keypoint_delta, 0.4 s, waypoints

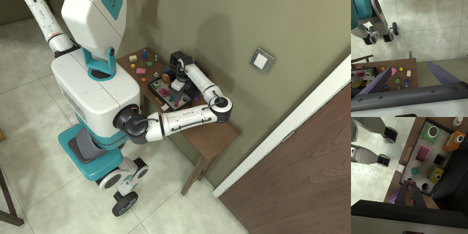R 137 896 757, 0 100 0, 55 0 84, 18. L -272 718 1059, 0 100 0, -70 0 71, 128. Base. Camera 980, 11 81 58, 99 -14 0

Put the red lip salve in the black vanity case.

R499510500510500516491499486 B500500500
